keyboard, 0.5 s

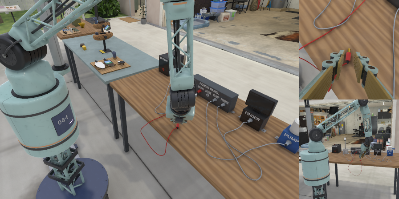R 155 665 760, 11 82 56, 98 0 -19, 28. Base. Camera 742, 0 57 82, 100 0 0

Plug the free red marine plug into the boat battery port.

> d1 f30 w7
